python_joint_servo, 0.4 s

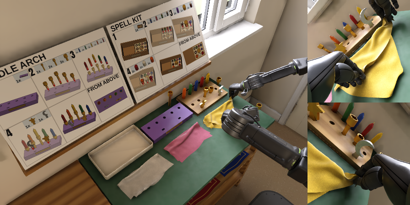R joints 98 32 -122 88 58 -47 77, 627 -147 30, 0 0 -100, 100 0 0, 0, tips 12 38 104, 18 43 106, 3 41 107, -11 38 102, -24 40 92. L joints 100 15 -126 105 41 -63 113, 536 15 16, 11 0 -99, -99 0 -11, 0, tips 10 -50 100, 18 -38 104, 4 -33 103, -11 -38 102, -23 -40 92. Torso joints 651. Base. Camera 120 905 1091, 53 -45 -72, -65 -76 0
right.servo_j([1.716, 0.552, -2.121, 1.537, 1.005, -0.812, 1.347])
right.gripper.move(0.000)
right.move_thumb(0.012, 0.038, 0.104)
right.move_index(0.018, 0.043, 0.106)
right.move_middle(0.003, 0.041, 0.107)
right.move_ring(-0.011, 0.038, 0.102)
right.move_little(-0.024, 0.040, 0.092)
left.servo_j([1.748, 0.258, -2.201, 1.827, 0.721, -1.100, 1.978])
left.gripper.move(0.000)
left.move_thumb(0.010, -0.050, 0.100)
left.move_index(0.018, -0.038, 0.104)
left.move_middle(0.004, -0.033, 0.103)
left.move_ring(-0.011, -0.038, 0.102)
left.move_little(-0.023, -0.040, 0.092)
torso.move(0.651)
base.move(0.000, 0.000, 0.000)

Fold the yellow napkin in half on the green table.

right.servo_j([1.718, 0.553, -2.121, 1.538, 1.008, -0.813, 1.345])
right.move_thumb(0.019, 0.075, 0.077)
right.move_index(0.014, 0.018, 0.092)
right.move_middle(0.006, 0.025, 0.097)
right.move_little(-0.023, 0.040, 0.092)
left.servo_j([1.777, 0.257, -2.206, 1.833, 0.755, -1.091, 1.965])
left.move_thumb(0.018, -0.077, 0.080)
left.move_index(0.014, -0.017, 0.091)
left.move_middle(0.005, -0.026, 0.098)
torso.move(0.650)
